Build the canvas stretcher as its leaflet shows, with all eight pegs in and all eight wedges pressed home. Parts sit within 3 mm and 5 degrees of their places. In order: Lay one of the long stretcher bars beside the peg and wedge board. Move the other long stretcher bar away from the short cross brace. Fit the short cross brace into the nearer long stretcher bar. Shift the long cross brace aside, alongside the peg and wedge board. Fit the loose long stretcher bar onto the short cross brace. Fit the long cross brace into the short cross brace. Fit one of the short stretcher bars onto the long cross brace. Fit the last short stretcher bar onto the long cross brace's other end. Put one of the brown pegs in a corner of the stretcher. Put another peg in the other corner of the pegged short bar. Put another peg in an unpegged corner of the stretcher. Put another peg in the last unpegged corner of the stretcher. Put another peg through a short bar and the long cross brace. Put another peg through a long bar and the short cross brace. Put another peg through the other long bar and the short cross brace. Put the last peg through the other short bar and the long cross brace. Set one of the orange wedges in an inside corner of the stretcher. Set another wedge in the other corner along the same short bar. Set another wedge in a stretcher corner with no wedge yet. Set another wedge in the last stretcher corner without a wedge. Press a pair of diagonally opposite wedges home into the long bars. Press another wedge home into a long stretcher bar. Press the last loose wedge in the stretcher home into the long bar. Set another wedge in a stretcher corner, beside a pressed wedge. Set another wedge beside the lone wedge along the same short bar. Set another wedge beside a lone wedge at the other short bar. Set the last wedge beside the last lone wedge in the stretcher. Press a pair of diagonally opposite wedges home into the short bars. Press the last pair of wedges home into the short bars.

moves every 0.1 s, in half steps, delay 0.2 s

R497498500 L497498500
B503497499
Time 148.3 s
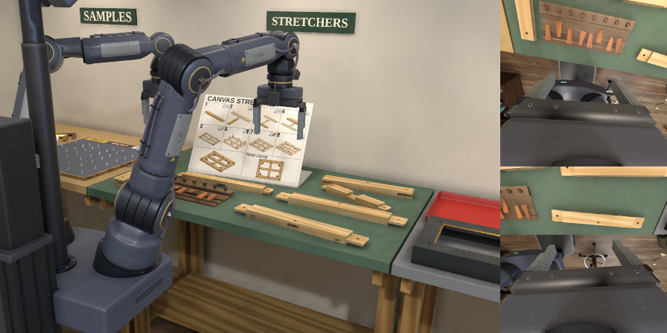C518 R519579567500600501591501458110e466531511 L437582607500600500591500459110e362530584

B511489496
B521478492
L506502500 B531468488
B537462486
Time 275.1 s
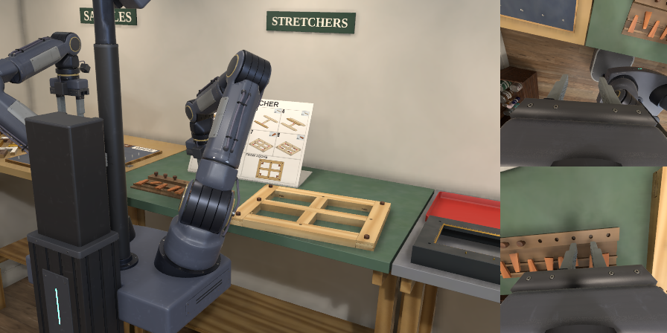C518 R465629625509598516587500451026e499536554 L362584624500600500592500462059e331549557

R406504562
R424512551
R442522538
R468524520
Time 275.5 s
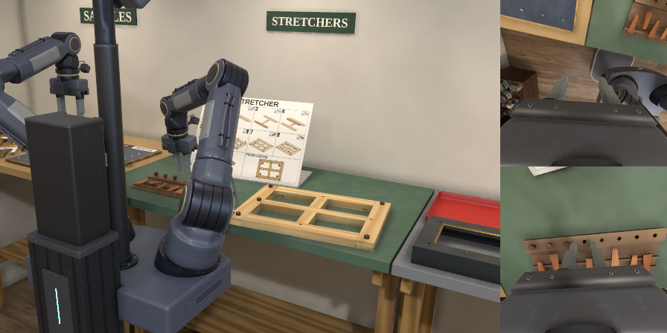C518 R444630640509599515587499452026e485543571 L362584625500600500592500462059e331549557

R491524505
R501514498
hold
hold
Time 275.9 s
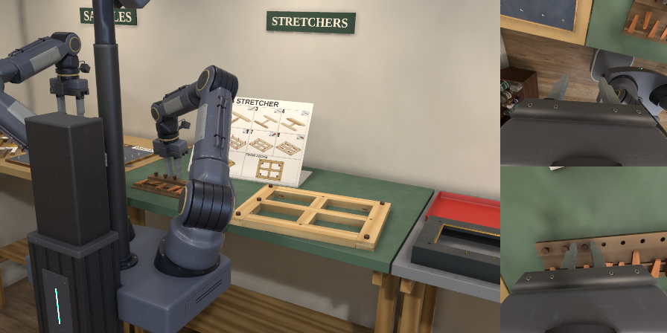C518 R438635644509598515587500452026e479549578 L362584624500600500592500462059e331549557

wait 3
R501496496
Re506504502
hold
R501500498
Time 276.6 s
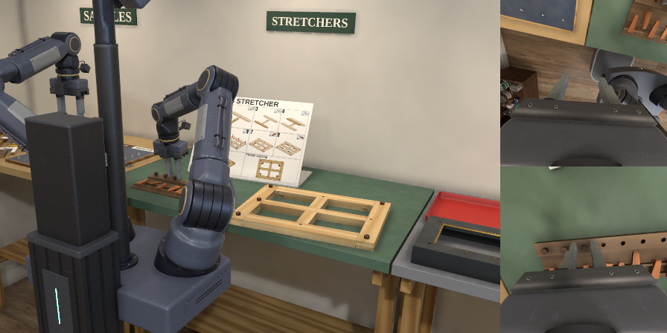C518 R438635644508598515588500452026e479549578 L362584624500600500592500462059e331549557

hold
R501500498500500500474
hold
hold
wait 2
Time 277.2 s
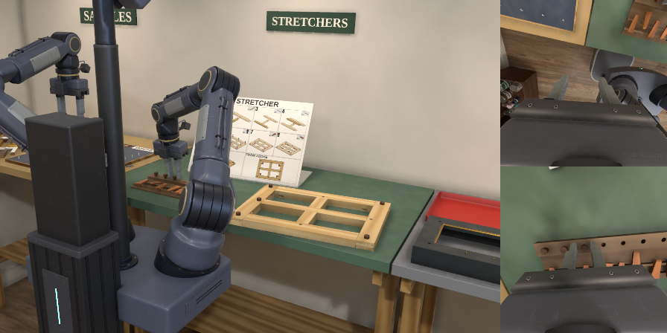C518 R438635644508599515587500452019e479549578 L362584625500600500592500462059e331549557

hold
R500490497
R500474497
R513458485
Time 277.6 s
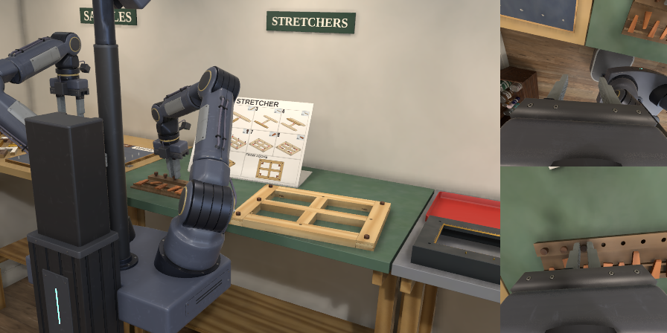C518 R438634644508599515587500452013e479549578 L362584625500600500592500462059e331549557

R535446467
R558454447
R576472428
R587488419
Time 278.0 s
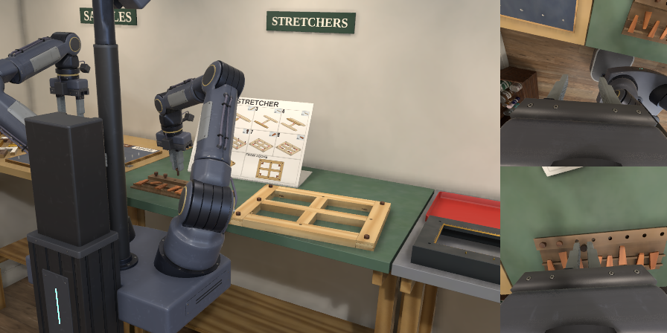C518 R445625638508598515588500452013e486542570 L362584625500600500592500462059e331549557

R588496417
R588500417
R589500416
R589498416
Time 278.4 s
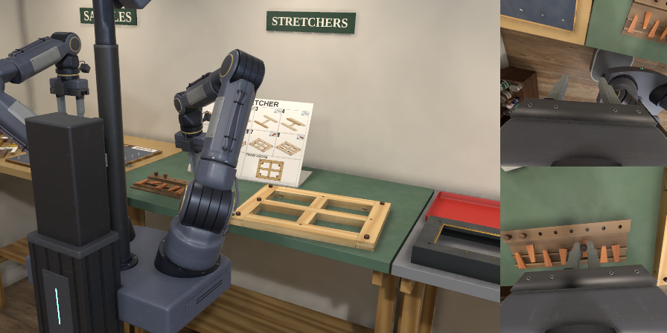C518 R464624620508598516587500452013e498535550 L362584624500600500592500462059e331549557

R592498415497500500500
R589498418
R591500417498500499500
R589500416
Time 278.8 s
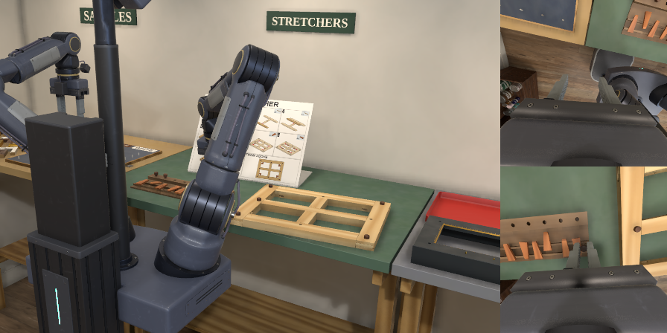C518 R483623602508599515588500452013e504531528 L362584624500600500592500462059e331549557

R590498414498500499500
R591498417
R589500418
R587500419
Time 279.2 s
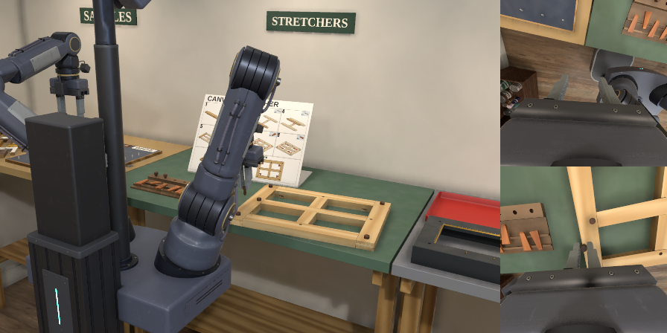C518 R503623584508599515588500452013e501531505 L362584624500600500592500462059e331549557

R589498418
R588498420
R588502420
R578508429496500499500
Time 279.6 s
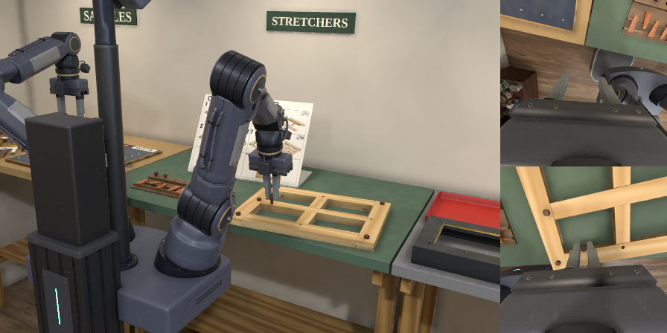C518 R522623566508599515588501452013e492533491 L362584624500600500592500462059e331549557

R566514440
R546520460
R521522481
R505518497
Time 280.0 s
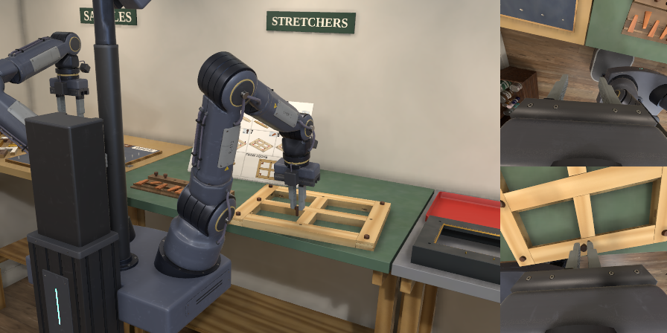C518 R535626554508599514588500452013e489533490 L362584624500600500592500462059e331549557

hold
hold
hold
hold
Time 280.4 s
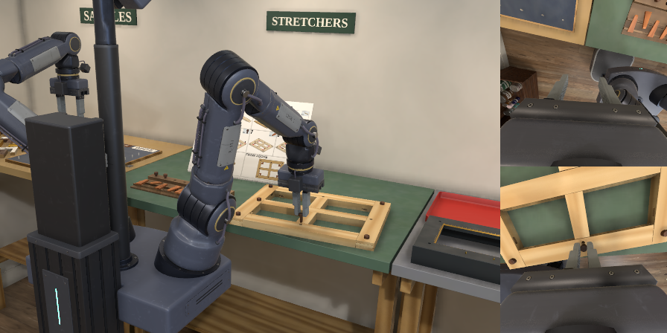C518 R536629553508599514588499452013e490533491 L362584624500600500592500462059e331549557

hold
R500500500
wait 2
R499506502506500502500
R499512502510500503500
R500520500507500501500
R500530500
